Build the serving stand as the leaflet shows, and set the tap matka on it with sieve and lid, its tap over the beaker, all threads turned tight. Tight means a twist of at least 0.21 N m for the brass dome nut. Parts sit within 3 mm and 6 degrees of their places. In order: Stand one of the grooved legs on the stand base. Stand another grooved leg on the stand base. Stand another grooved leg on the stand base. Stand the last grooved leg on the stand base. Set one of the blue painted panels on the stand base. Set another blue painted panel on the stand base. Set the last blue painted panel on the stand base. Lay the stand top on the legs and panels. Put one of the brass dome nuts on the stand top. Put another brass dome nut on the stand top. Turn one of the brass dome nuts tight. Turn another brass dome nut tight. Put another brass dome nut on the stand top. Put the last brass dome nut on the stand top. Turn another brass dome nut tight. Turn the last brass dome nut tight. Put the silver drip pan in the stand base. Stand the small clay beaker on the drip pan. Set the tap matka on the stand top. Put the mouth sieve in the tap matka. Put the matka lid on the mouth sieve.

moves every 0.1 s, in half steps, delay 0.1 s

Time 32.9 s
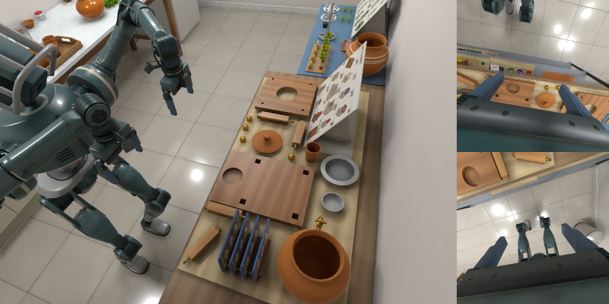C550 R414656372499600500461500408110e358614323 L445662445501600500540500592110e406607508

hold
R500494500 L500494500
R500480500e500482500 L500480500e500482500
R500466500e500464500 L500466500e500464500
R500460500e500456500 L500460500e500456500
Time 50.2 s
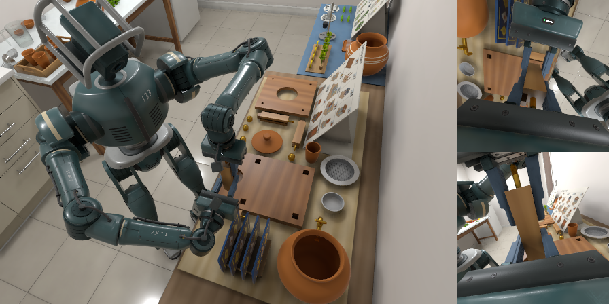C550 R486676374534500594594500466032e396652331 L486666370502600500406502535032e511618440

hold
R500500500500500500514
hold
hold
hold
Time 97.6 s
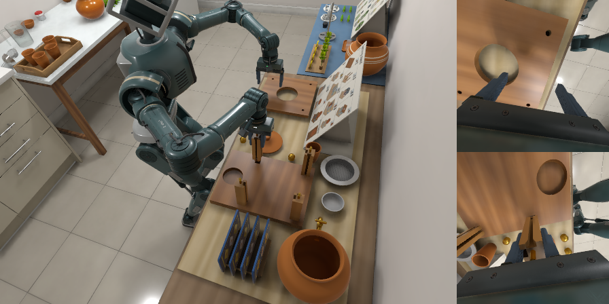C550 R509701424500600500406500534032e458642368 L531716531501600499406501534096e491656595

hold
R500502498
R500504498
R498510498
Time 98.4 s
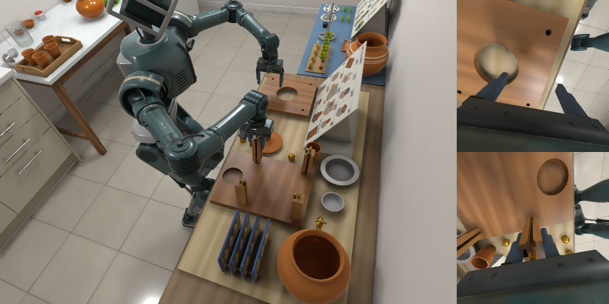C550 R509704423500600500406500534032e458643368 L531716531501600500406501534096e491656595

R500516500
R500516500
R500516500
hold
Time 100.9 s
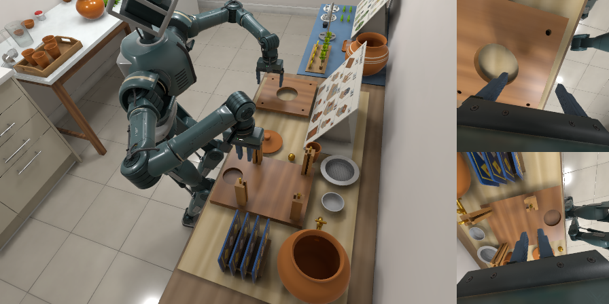C550 R497676386500600500406500534020e432641358 L531716531501600500406501534096e491656595

R462502381
R464500381
R464502381
R464514381
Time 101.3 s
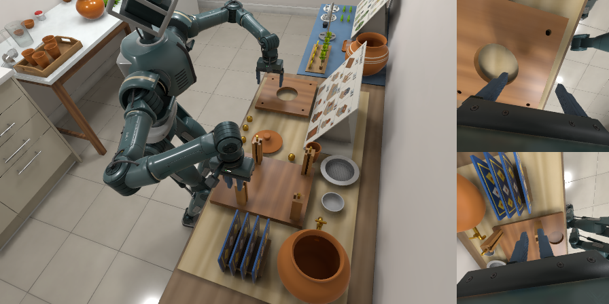C550 R489676360500600500406500534020e419646357 L531716531501600500406501534096e491656595

R467534390
R478564422
R490584457
R497578483
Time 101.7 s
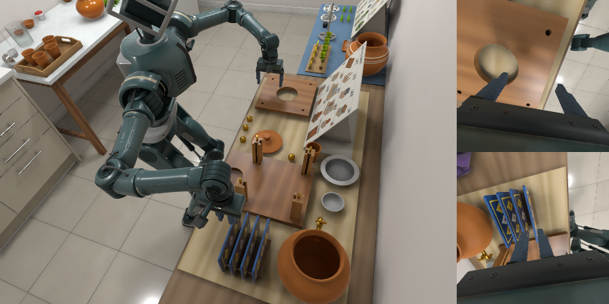C550 R483686340499600501406499534020e412648357 L531716531501600500406501534096e491656595

R501556496
R502528502
R500510502
hold
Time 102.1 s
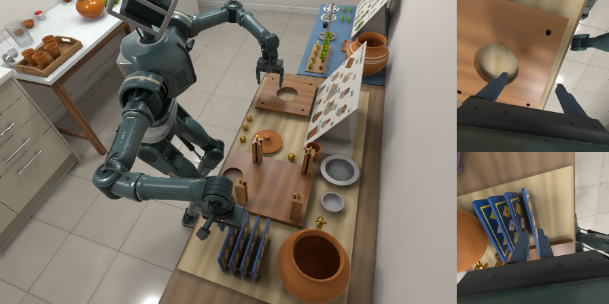C550 R482696339500600500406500534020e410649357 L531716531501600500406501534096e491656595

hold
R502520500
R502542500
R500552498
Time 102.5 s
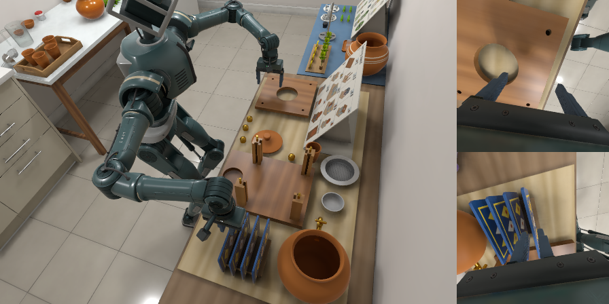C550 R482699339500600500406500534020e410649357 L531716531501600500406501534096e491656595

R500548498
R500538500
R500528502
R500516500
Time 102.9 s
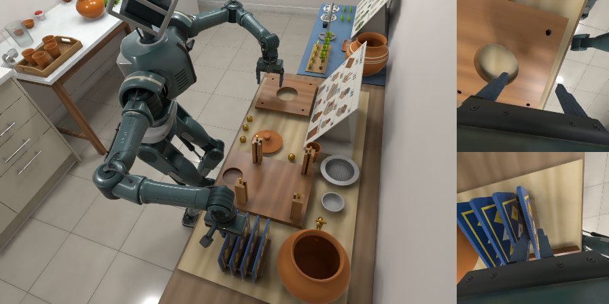C550 R482708339499600500406500534020e410650357 L531716531501600500406501534096e491656595

R500506500500500500480
R500500500
hold
hold
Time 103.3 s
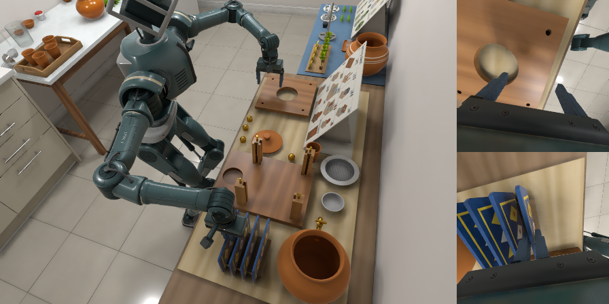C550 R482710339499600500406499534006e410650357 L531716531501600500406501534096e491656595

hold
hold
R500496500
R500474500
R500448500
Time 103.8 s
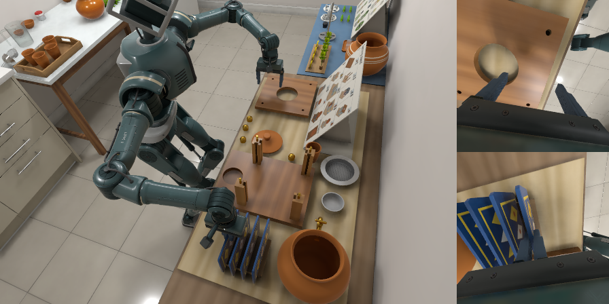C550 R482709339499600500406499534006e410650357 L531716531501600500406501534096e491656595

R500418500
R500394502
R501382506
R501382515
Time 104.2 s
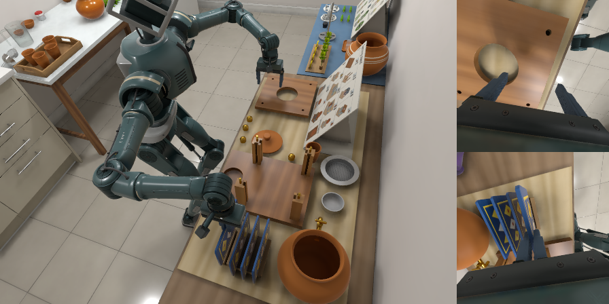C550 R482690339500600500406500534006e410649357 L531716531501600500406501534096e491656595

R510402545
R524428576
R552452590
R576470588e574476506
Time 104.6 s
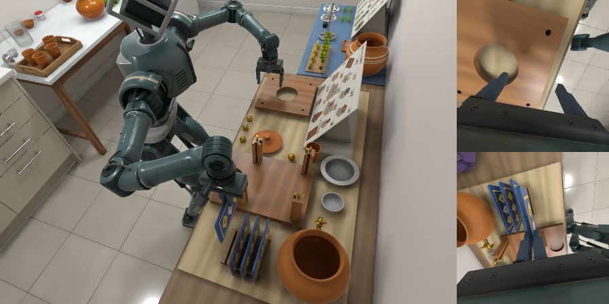C550 R486670350500600499406500534006e416647357 L531716531501600500406501534096e491656595

R592478583e589470511
R597476578e592464520
R597478576e596466529
R600476573e599466538
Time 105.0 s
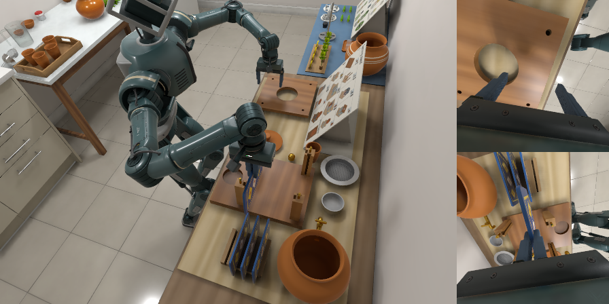C550 R506665368499600500406499534005e435640359 L531716531501600500406501534096e491656595

R602476571e597456547
R605476565e594448559
R610476550e596454574
R612484534
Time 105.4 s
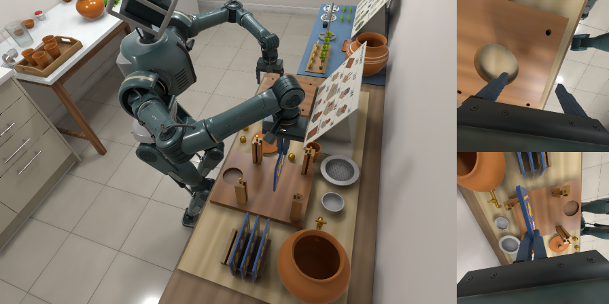C550 R528660383499600500406499534005e456631369 L531716531501600500406501534096e491656595

R589520513
R558554495
R527564489
R507552493
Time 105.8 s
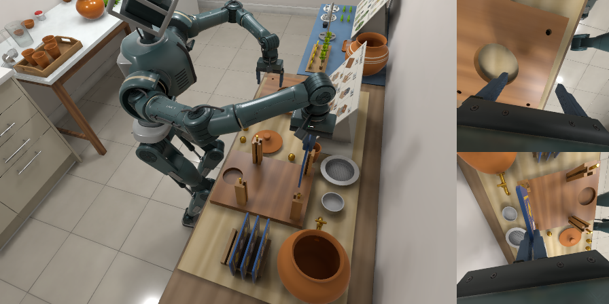C550 R545666385499600500406499534005e472629383 L531716531501600500406501534096e491656595

R501528496
R500510498
hold
R498500500
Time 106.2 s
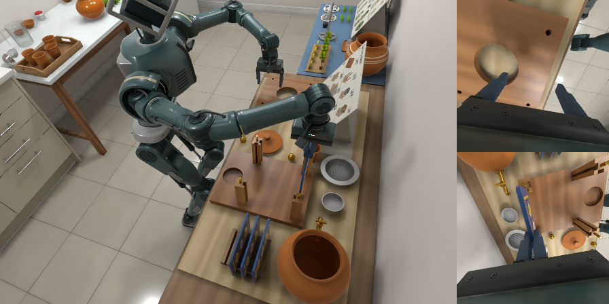C550 R546671385500600500406500534005e472632382 L531716531501600500406501534096e491656595

hold
R500496500
R500482500
R500470500
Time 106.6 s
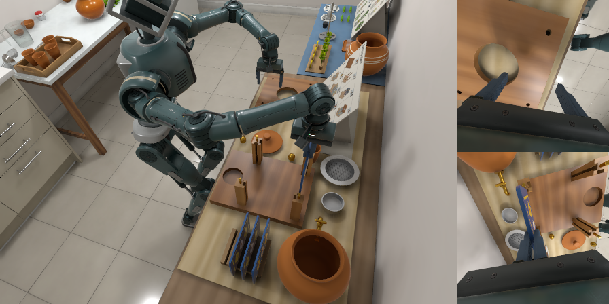C550 R545671385499600500406500534005e472632382 L531716531501600500406501534096e491656595

R500476500500500502500
R500490500
R500510500
R500522500
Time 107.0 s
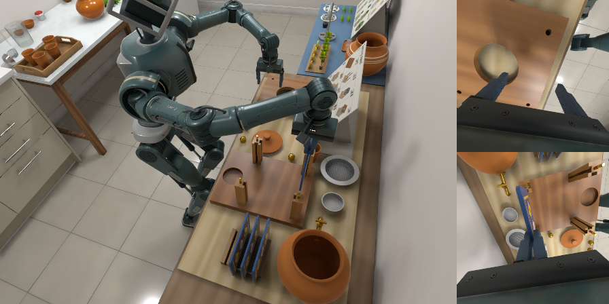C550 R545667385499600500406499534005e473630384 L531716531501600500406501534096e491656595

R498518500
hold
R500500500
hold
hold
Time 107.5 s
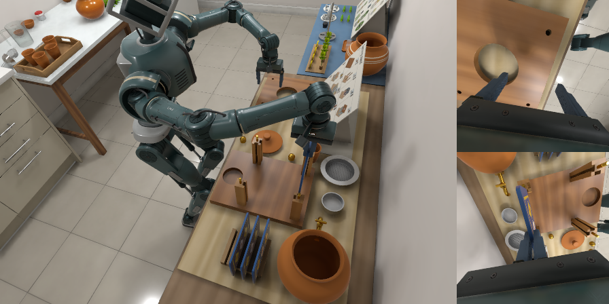C550 R545670385499600500406499534005e473632383 L531716531501600500406501534096e491656595

R500502500
R500506502
R500514502
R500522500
R500530498
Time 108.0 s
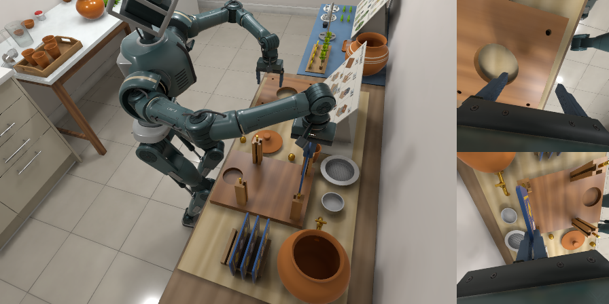C550 R545672385499600499406499534005e472633382 L531716531501600500406501534096e491656595

R500536500
R500550500
R500564500
R500572500
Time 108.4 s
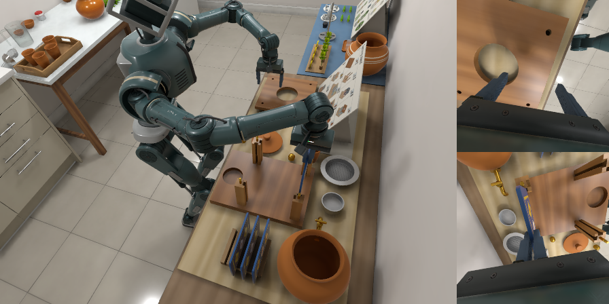C550 R545680385499600499406499534006e472636381 L531716531501600500406501534096e491656595

R500574500
R500572498
R500566500
R500552500
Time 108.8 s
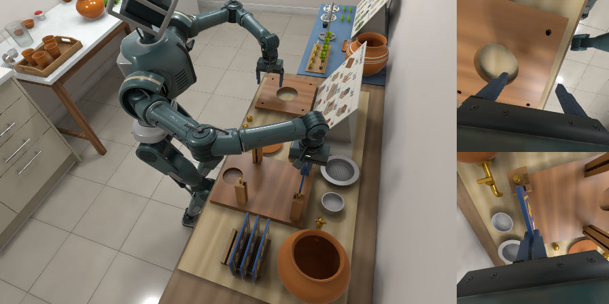C550 R545696385499600499406499534006e471643379 L531716531501600500406501534096e491656595

R500536500
R500518500
hold
hold
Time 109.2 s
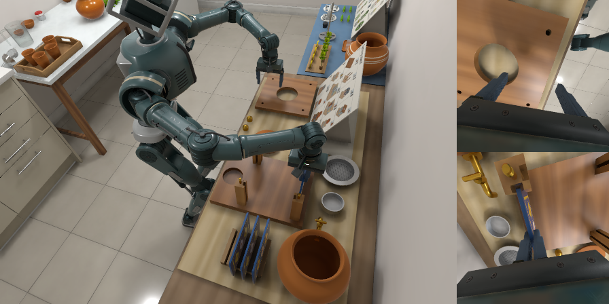C550 R545704385499600500406499534006e471647378 L531716531501600500406501534096e491656595

R500500500
R500498500500500500514
hold
hold
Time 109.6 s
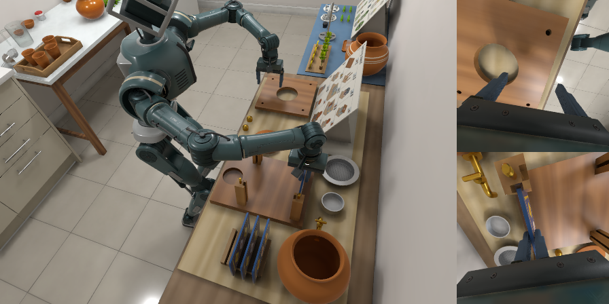C550 R545704385499600500406499534014e471647378 L531716531501600500406501534096e491656595

hold
R500494500
R500476500
R498452500
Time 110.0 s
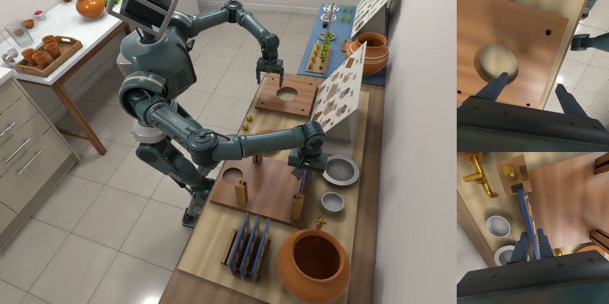C550 R545703385499600499406499534020e471646378 L531716531501600500406501534096e491656595

R489430492
R474422479
R446450453e449478459
R420488429e420492442 L500500500
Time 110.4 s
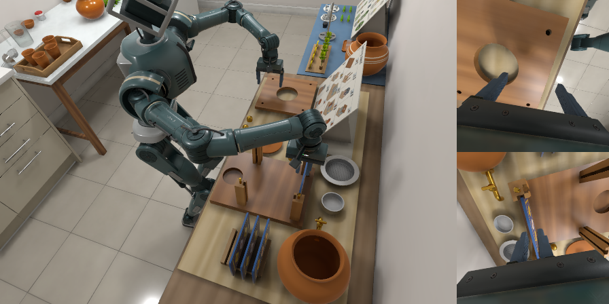C550 R541688382499600499406499534020e468641376 L531716531501600500406501534096e491656595

R408512417
R408516417500500500500
R408516417
R408516417
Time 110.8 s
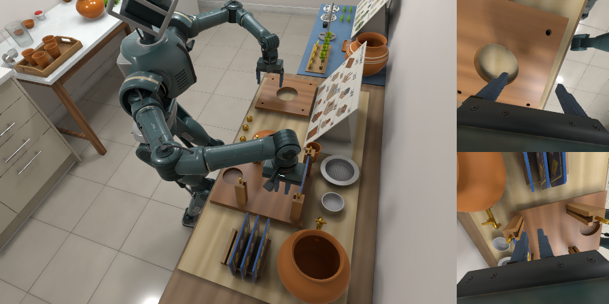C550 R522690364499600499406500534020e450642364 L531716531501600500406501534096e491656595

R408518419
R410518419
R415516424
R422514430
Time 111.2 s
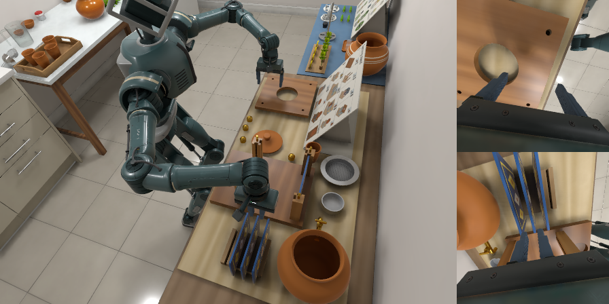C550 R502694346499600500406500534020e430646358 L531716531501600500406501534096e491656595

R439510445
R458508463
R481504482
hold
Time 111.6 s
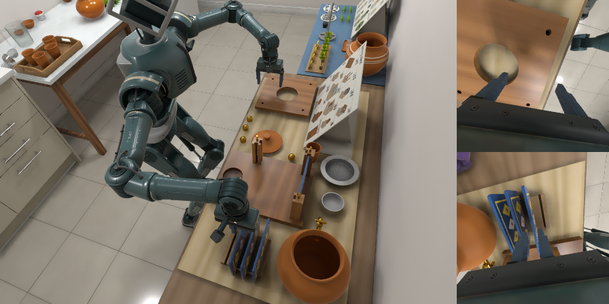C550 R490696336499600500406499534020e419648357 L531716531501600500406501534096e491656595

R500500500
hold
R500504500
R500522500
R500542500
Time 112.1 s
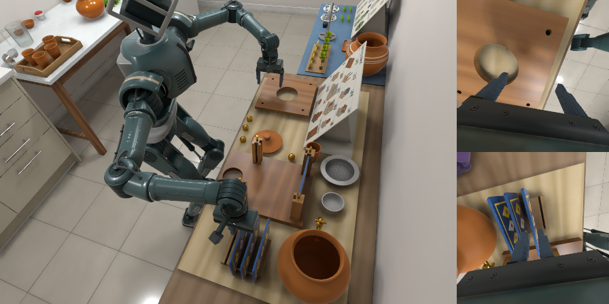C550 R490696336499600499406499534020e419648357 L531716531501600500406501534096e491656595

R500548500500500498500
R500546500
R500540500
R500530500
